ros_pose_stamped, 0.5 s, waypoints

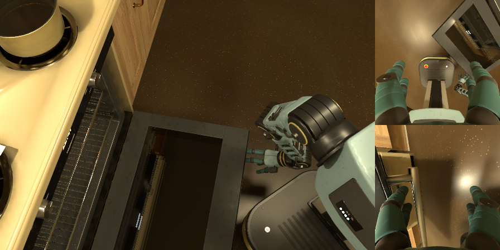R 15 -368 212, 52 -53 -67, -47 48 -74, 111, tips 19 -61 133, 19 66 131, -19 66 131, -19 -60 133. L 411 -11 837, 0 0 -100, 0 -100 0, 112, tips 19 66 131, 19 -66 131, -19 -66 131, -19 66 131. Camera 491 -107 1549, -24 -37 -90, -84 55 0
right_pose: {position: {x: 0.0145, y: -0.3682, z: 0.2116}, orientation: {x: -0.347, y: 0.845, z: -0.376, w: 0.155}}
right_gripper: {position: 0.1107}
right_thumb: {thumb_x: 0.0187, thumb_y: -0.0608, thumb_z: 0.1330}
right_index: {index_x: 0.0186, index_y: 0.0662, index_z: 0.1308}
right_middle: {middle_x: -0.0186, middle_y: 0.0663, middle_z: 0.1309}
right_ring: {ring_x: -0.0186, ring_y: -0.0602, ring_z: 0.1331}
left_pose: {position: {x: 0.4111, y: -0.0114, z: 0.8373}, orientation: {x: -1.000, y: 0.000, z: 0.001, w: 0.001}}
left_gripper: {position: 0.1117}
left_thumb: {thumb_x: 0.0186, thumb_y: 0.0661, thumb_z: 0.1310}
left_index: {index_x: 0.0186, index_y: -0.0661, index_z: 0.1311}
left_middle: {middle_x: -0.0186, middle_y: -0.0661, middle_z: 0.1311}
left_ring: {ring_x: -0.0186, ring_y: 0.0661, ring_z: 0.1310}

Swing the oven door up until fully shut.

right_pose: {position: {x: 0.0358, y: -0.3872, z: 0.3143}, orientation: {x: -0.340, y: 0.821, z: -0.423, w: 0.176}}
right_gripper: {position: 0.1111}
right_thumb: {thumb_x: 0.0188, thumb_y: -0.0701, thumb_z: 0.1289}
right_index: {index_x: 0.0186, index_y: 0.0661, index_z: 0.1309}
right_middle: {middle_x: -0.0186, middle_y: 0.0662, middle_z: 0.1310}
right_ring: {ring_x: -0.0186, ring_y: -0.0714, ring_z: 0.1290}
left_pose: {position: {x: 0.4109, y: -0.0106, z: 0.8376}, orientation: {x: -1.000, y: 0.000, z: 0.000, w: 0.001}}
